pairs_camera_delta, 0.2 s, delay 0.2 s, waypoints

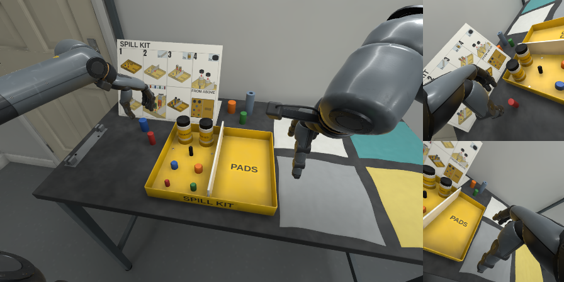R 181 19 425, 0 73 69, 30 -66 69, 96, tips 17 -13 122, 29 106 123, 6 107 125, -18 107 121. L -226 -98 647, 1 73 69, -66 52 -54, 47, tips 17 -15 123, 26 -78 125, 6 -78 124, -15 -79 121. Base. Head 17 43. Camera 520, 0 -73 -69

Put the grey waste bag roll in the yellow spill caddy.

R: position x=-2 y=-1 z=+1 | L: position x=+4 y=+0 z=+0 rotation rx=+0.0 ry=+0.4 rz=+0.3 grip=+1 thumb thumb_x=+0 thumb_y=+0 thumb_z=+0 index index_x=+0 index_y=+0 index_z=+0 middle middle_x=+0 middle_y=+1 middle_z=+0 ring ring_x=+0 ring_y=+0 ring_z=+0 | base forward=+2 left=+0 turn_left=+0.5
